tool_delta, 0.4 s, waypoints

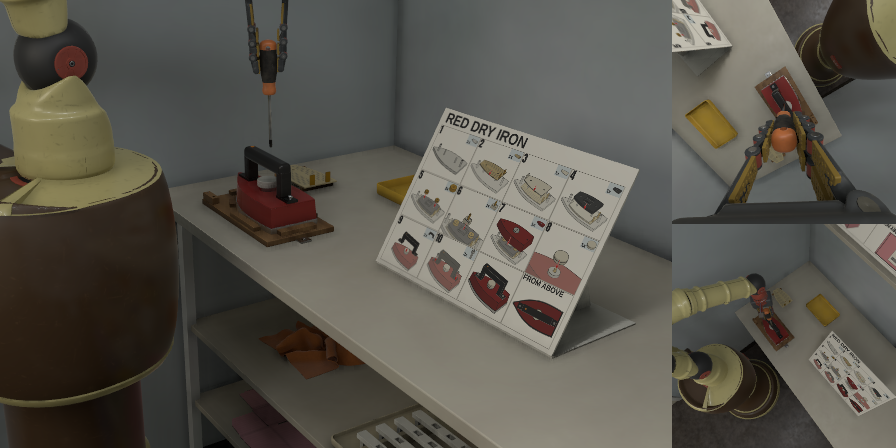R -122 376 1765, 1 100 0, -100 1 -6, 30. Base. Camera 701, 0 37 93, 100 -1 0

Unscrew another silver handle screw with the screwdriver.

R477515500500500595491 B500500500
